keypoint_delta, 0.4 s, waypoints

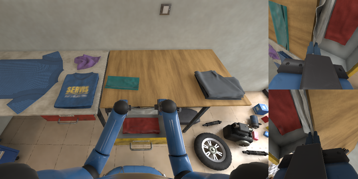R 169 719 413, 0 87 49, -1 -49 87, 6. L -65 719 408, 0 87 49, 0 49 -87, 5. Base. Head 0 52. Camera 1577, 0 78 62, 100 0 0

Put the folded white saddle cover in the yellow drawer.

R504563509500502492500509486 L505563509500503493500509486 B500500500 E499500
